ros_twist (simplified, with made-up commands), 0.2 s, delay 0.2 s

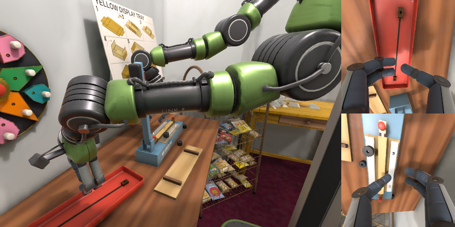R 576 29 116, 15 -6 -99, 96 24 13, 29, tips 0 -24 145, 12 22 147, -12 22 147. L 590 390 77, 6 -2 -100, 93 -35 7, 9, tips 0 14 129, 12 -13 131, -12 -13 131. Base. Camera 296 620 382, 31 -88 -35, -94 -34 2

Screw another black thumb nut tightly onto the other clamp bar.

right_twist: {linear: {x: 0.011, y: -0.104, z: 0.006}, angular: {x: -0.17, y: 0.22, z: 1.59}}
right_gripper: {position: 0.029}
right_thumb: {thumb_x: 0.000, thumb_y: 0.000, thumb_z: 0.000}
right_index: {index_x: 0.000, index_y: 0.000, index_z: 0.000}
right_middle: {middle_x: 0.000, middle_y: 0.000, middle_z: 0.000}
left_twist: {linear: {x: -0.002, y: 0.000, z: 0.001}, angular: {x: 0.00, y: 0.00, z: 0.00}}
left_gripper: {position: 0.009}
left_thumb: {thumb_x: 0.000, thumb_y: 0.000, thumb_z: 0.000}
left_index: {index_x: 0.000, index_y: 0.000, index_z: 0.000}
left_middle: {middle_x: 0.000, middle_y: 0.000, middle_z: 0.000}
cmd_vel: {linear: {x: 0.000, y: 0.000}, angular: {z: 0.00}}
